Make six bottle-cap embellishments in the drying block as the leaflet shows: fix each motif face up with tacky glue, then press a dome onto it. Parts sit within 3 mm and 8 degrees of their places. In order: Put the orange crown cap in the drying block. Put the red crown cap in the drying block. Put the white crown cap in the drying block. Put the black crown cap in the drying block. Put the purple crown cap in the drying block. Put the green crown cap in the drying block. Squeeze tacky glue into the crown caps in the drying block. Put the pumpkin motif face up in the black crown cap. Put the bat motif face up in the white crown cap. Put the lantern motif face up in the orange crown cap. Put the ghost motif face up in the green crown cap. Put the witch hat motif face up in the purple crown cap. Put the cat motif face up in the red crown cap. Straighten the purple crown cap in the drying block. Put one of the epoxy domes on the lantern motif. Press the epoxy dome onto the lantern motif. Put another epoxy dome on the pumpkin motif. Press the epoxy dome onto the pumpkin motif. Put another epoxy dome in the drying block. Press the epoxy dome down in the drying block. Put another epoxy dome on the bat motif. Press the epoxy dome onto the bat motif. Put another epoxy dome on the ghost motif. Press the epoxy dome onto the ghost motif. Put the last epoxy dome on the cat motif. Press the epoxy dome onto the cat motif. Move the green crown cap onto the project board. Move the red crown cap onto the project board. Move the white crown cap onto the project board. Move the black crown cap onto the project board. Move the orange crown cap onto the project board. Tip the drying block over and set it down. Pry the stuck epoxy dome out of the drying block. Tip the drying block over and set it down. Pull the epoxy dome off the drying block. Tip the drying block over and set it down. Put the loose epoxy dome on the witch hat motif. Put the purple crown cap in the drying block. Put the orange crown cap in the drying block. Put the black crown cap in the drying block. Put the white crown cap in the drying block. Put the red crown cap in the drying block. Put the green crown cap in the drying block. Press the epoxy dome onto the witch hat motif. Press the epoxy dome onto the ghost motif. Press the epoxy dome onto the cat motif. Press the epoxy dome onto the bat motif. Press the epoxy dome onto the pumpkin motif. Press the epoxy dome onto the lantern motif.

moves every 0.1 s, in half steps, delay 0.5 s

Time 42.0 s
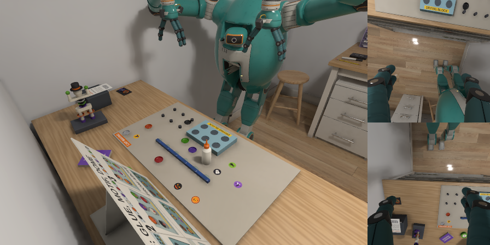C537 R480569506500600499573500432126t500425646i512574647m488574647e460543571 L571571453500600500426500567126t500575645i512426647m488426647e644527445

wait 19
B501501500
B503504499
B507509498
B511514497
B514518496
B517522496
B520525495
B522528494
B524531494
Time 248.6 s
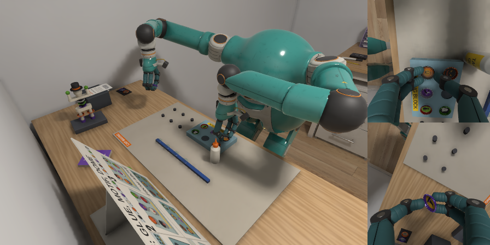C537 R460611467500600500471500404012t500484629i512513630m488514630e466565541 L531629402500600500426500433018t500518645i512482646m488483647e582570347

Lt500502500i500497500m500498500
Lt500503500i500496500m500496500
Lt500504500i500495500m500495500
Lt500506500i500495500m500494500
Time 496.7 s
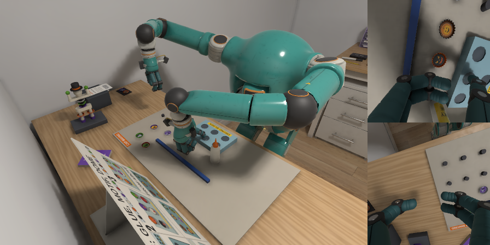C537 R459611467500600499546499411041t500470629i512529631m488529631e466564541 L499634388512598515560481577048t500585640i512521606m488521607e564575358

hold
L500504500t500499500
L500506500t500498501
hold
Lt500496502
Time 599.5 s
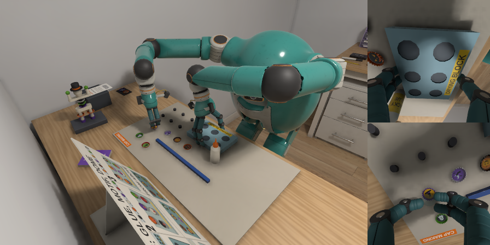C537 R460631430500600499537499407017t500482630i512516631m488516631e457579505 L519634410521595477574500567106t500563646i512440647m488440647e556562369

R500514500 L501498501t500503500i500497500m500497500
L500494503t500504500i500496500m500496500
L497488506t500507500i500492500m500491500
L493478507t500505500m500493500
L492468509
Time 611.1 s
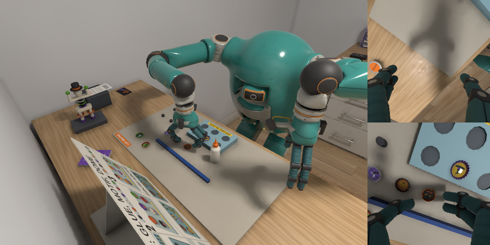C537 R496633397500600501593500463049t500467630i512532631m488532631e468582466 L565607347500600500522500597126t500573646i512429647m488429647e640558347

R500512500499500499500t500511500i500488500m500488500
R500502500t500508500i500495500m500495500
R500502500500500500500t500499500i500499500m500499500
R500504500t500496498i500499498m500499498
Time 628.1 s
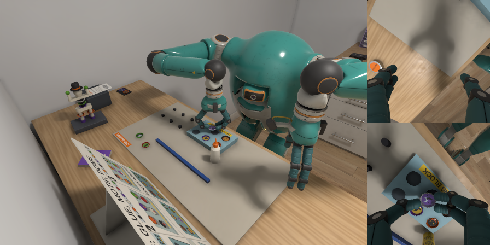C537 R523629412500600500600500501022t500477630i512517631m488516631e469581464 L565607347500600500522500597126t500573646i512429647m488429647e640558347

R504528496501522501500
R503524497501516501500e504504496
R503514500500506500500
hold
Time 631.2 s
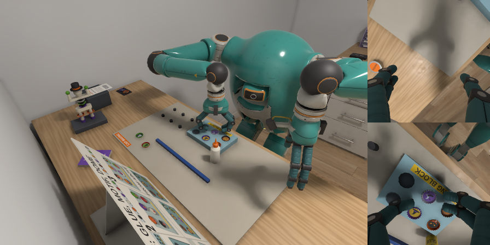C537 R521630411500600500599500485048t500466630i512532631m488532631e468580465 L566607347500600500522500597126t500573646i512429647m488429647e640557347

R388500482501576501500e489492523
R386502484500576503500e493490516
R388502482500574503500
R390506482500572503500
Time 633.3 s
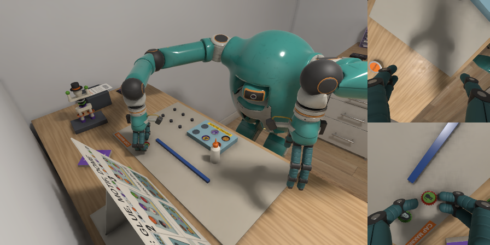C537 R456638402500600500488500401028t500477630i512522631m488522631e462584477 L565607347500600500522500597126t500573646i512429647m488429647e640557347

Rt500503499i500496499m500496499
hold
hold
hold
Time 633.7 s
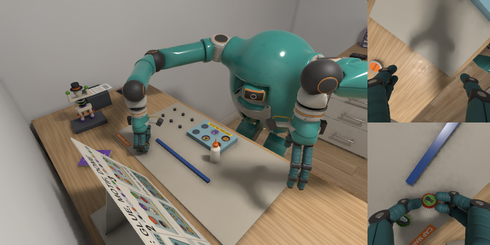C537 R456638402500600499488499401024t500478630i512519631m488519631e462584477 L566607347500600500522500597126t500573646i512429647m488429647e640557347

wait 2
R500484500
R503464503e499476501
R516452507t500503499i500497499m500497499
R537456513i500497499
R567472522
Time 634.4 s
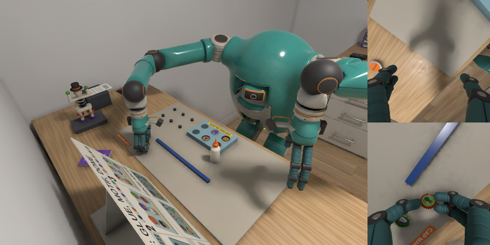C537 R456639402500600499488499401023t500477629i512518631m488517630e463584477 L565607347500600500522500597126t500573646i512429647m488429647e640557347

R594490534
R609498539e494496519
R616500540501500499500e496494513
R617500541e501494499
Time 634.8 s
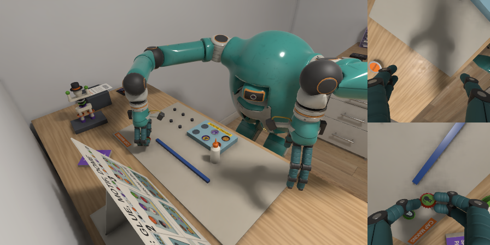C537 R460630404500600499488499401021t500478629i512517630m488516630e462579478 L565607347500600500522500597126t500573646i512429647m488429647e640558347

R617498541501498499500
R612498539
R606500536
R580500528
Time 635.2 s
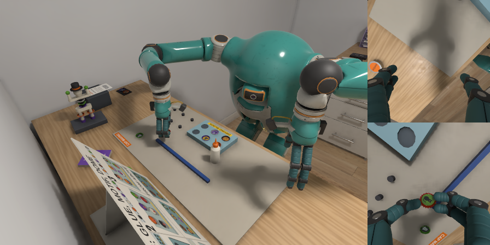C537 R479629410500600499488499401021t500478629i512516631m488516630e461579482 L565607347500600500522500597126t500573646i512429647m488429647e640558347

R550500517
R523500508
hold
hold
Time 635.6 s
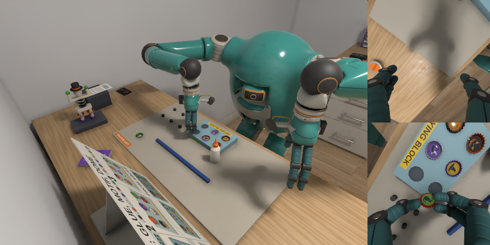C537 R504629419499600499489499401021t500478629i512516631m488516630e461578481 L565607347500600500522500597126t500573646i512429647m488429647e640557347

hold
R498516496
R498530493
R498526496
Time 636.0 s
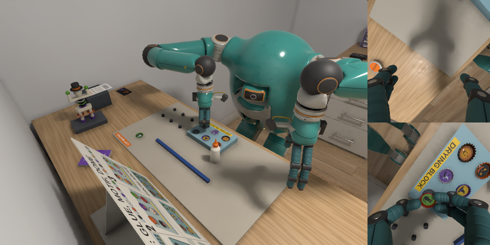C537 R514629422500600499489499401021t500478629i512516631m488516630e463578477 L565607347500600500522500597126t500573646i512429647m488429647e640557347

R501514499
R501506501500502500500
hold
R500502500
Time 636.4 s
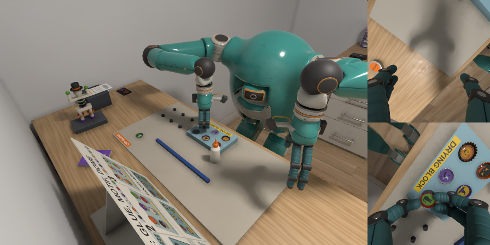C537 R514632421500600500489500401021t500478629i512516631m488516630e463580476 L565607347500600500522500597126t500573646i512429647m488429647e640557347

hold
Rt500502499i500498500m500498500
Rt500501500i500499500m500499500
R500498500t500499500i500501500m500501500
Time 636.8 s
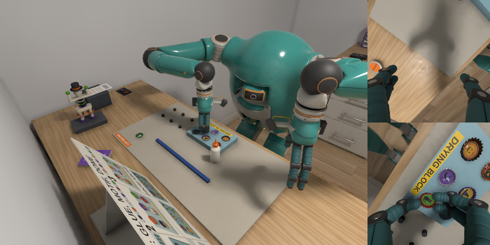C537 R514634421500600500488500401021t500478629i512516630m488516630e463581476 L565607347500600500522500597126t500573646i512429647m488429647e640557347

Rt500498500i500503500m500503500
Rt500496500i500504500m500504500
Rt500491501i500511500m500511500
Rt500490502i500514500m500514500
Rt500493500
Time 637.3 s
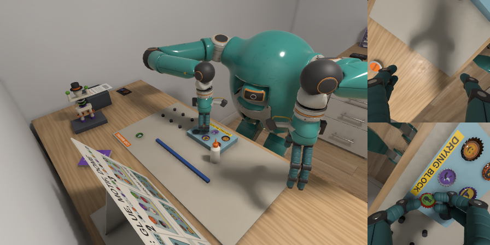C537 R514634421500600500488500401022t500477629i512516631m488516631e463581476 L565607347500600500522500597126t500573646i512429647m488429647e640557347

hold
hold
hold
hold
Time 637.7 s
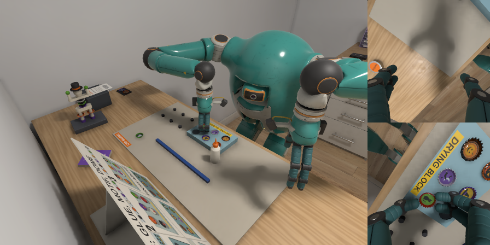C537 R514634421500600500488500401034t500471630i512523631m488523631e463581476 L565607347500600500522500597126t500573646i512429647m488429647e640557347

Rt500501500
hold
R500498500
R500490500
R496482499
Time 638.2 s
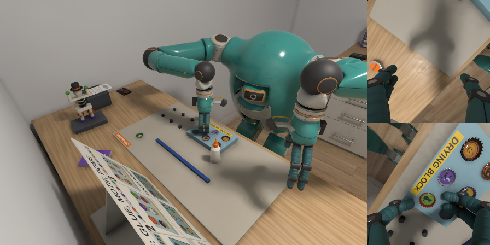C537 R514634421500600500488500401048t500467630i512532631m488532631e463581476 L565607347500600500522500597126t500573646i512429647m488429647e640557347

R483482498
R466484498
R438490496
R411498493
R395502492e486496547
R391500491e489494541
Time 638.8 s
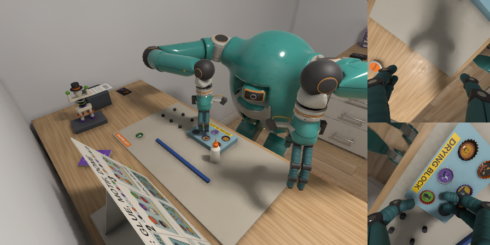C537 R512630421500600500488500401048t500467630i512532631m488532631e462579477 L566607347500600500522500597126t500573646i512429647m488429647e640557347

R391500491e493496531
R391502491
R391500491
R391502491
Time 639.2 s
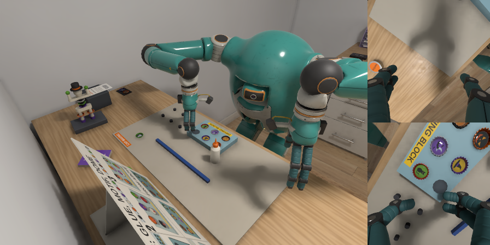C537 R494629420501600500488500401048t500467630i512532631m488532631e460579486 L565607347500600500522500597126t500573646i512429647m488429647e640557347

R394508491
R404514492
R428518492
R455516496500502503500
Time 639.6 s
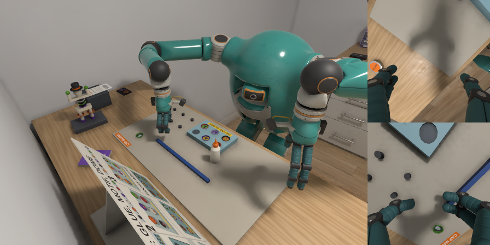C537 R473629418501600500488500401048t500467630i512532631m488532631e458578491 L565607347500600500522500597126t500573646i512429647m488429647e640557347

R479510499
hold
hold
R500500500500500500500
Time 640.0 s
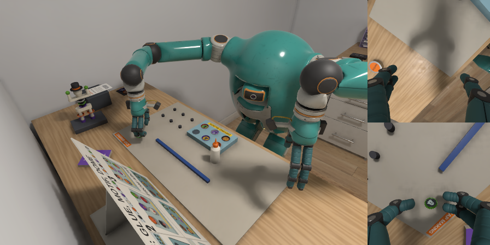C537 R450632417501600500488500401048t500467630i512532631m488532631e458580491 L565607347500600500522500597126t500573646i512429647m488429647e640557347

hold
R500502500t500503500i500496500m500496500
R501520501t500511500i500488500m500488500
R501538501m500488500
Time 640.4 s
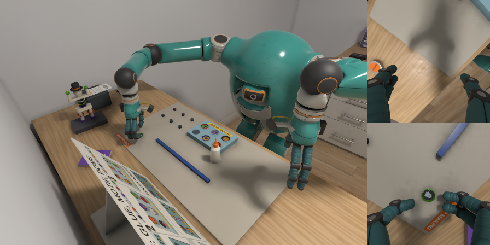C537 R447633417500600500487500401048t500467630i512532631m488532631e458581490 L565607347500600500522500597126t500573646i512429647m488429647e640557347

R501532501t500512500i500488500m500488500
R500514500t500509500i500495500m500495500
Rt500504500i500495500m500495500
R500504500t500495499i500499499m500499499
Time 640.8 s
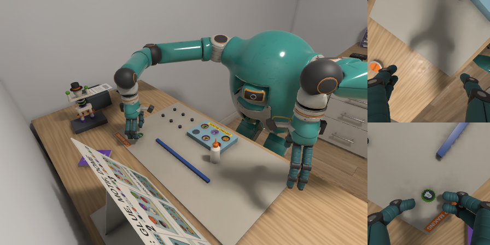C537 R447633417500600500487500401045t500468630i512531631m488530631e458581490 L565607347500600500522500597126t500573646i512429647m488429647e640557347

Rt500497498i500497498m500497498
hold
Rt500503499i500496500m500496500
Ri500497500m500497500
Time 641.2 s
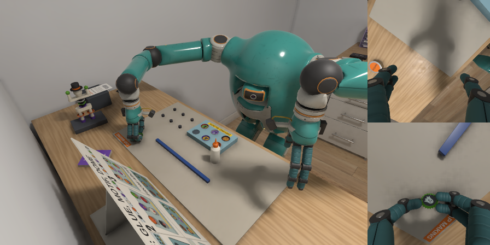C537 R447638417500600500487500401023t500479630i512520631m488520631e458584491 L566607347500600500522500597126t500573646i512429647m488429647e640557347

hold
Rt500503499i500497499m500497499
hold
hold
R500482500e500484503
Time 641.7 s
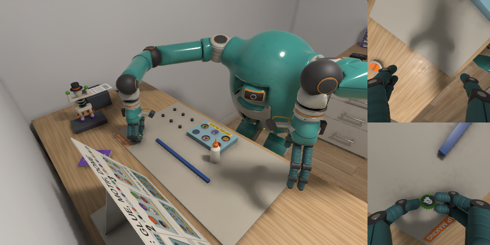C537 R447639417500600500487500401023t500477629i512518630m488517630e458584490 L565607347500600500522500597126t500573646i512429647m488429647e640557347

R503464500
R516452498
R534454499
R568472498
R595490495500502500500
R610500494
R614500495
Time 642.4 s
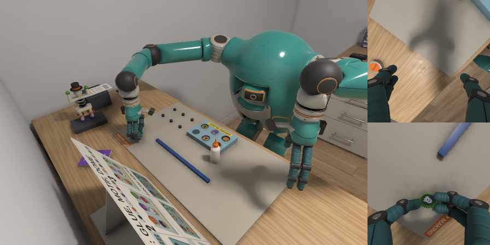C537 R448634417500600500487500401022t500478629i512517630m488517630e458580490 L565607347500600500522500597126t500573646i512429647m488429647e640558347

R616498493e508494471
R616498493500502497500
R612500495
R603500495500502500500
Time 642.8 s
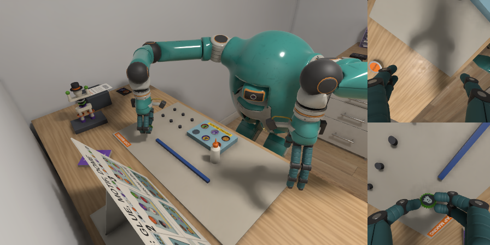C537 R464629416500600500486500401022t500478629i512517630m488517630e459579490 L565607347500600500522500597126t500573646i512429647m488429647e640558347

R576500497
R548500498
R523500499
R507500498500500497500
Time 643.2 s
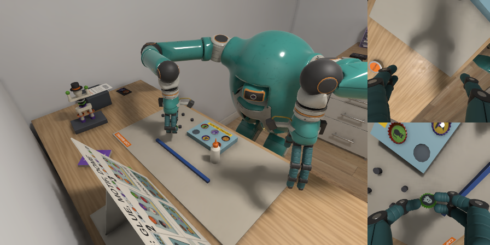C537 R489629414500600500485500401022t500478629i512517630m488517630e461578482 L565607347500600500522500597126t500573646i512429647m488429647e640558347

hold
hold
R499516499
R499530499500498500500
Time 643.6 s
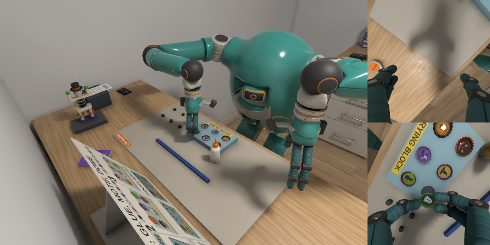C537 R504629414499600500485500401022t500478629i512517630m488517630e463578476 L565607347500600500522500597126t500573646i512429647m488429647e640558347

R499526499
R500514500
R500506500
hold
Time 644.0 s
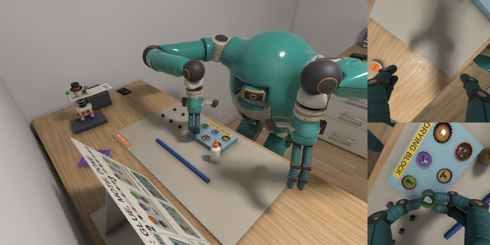C537 R505629413501600499485500401022t500478629i512517630m488517630e463579476 L565607347500600500522500597126t500573646i512429647m488429647e640558347

hold
Rt500502500 Lt500495500i500504500m500503500
Rt500501500i500499500m500499500 Lt500487500i500512500m500511500
R500498500t500499500i500501500m500501500
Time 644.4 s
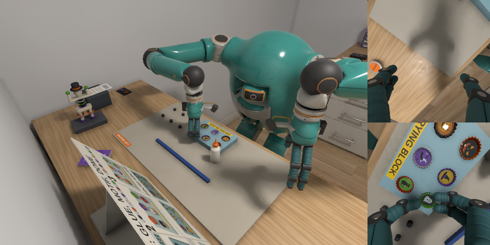C537 R504634413501600500485500401022t500478629i512517630m488517630e463582476 L565607347500600500522500597126t500573646i512429647m488429647e640558347

Rt500498500i500503500m500503500 Lt500491499i500511499m500510499
Rt500496500i500504500m500504500 Lt500494500i500511500m500510499
Rt500491500i500511500m500511500 Lt500495500i500512500m500510500
Rt500490501i500513500m500513500 Lt500495500i500512500m500512500
Lt500493500i500512500m500512500
